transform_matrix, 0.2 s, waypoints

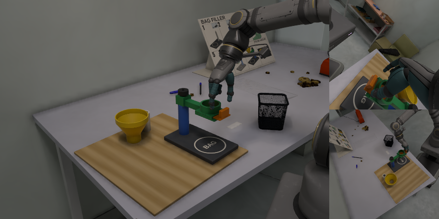R 365 -168 178, -4 1 -100, 35 94 0, 38, tips 13 5 105, 13 74 105, 5 36 58. Base. Camera 84 578 532, 47 -77 -43, -86 -51 -5
matrix: -0.937 0.348 -0.037 0.365 0.348 0.938 0.013 -0.168 0.040 -0.001 -0.999 0.178; gripper: 0.038; thumb: 0.013 0.005 0.105; index: 0.013 0.074 0.105; middle: 0.005 0.036 0.058
base: 0.000 0.000 0.000

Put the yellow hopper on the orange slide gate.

matrix: -0.856 0.513 -0.069 0.391 0.512 0.859 0.028 -0.168 0.073 -0.011 -0.997 0.202; gripper: 0.040; thumb: 0.014 0.003 0.105; index: 0.013 0.076 0.105; middle: 0.005 0.036 0.062
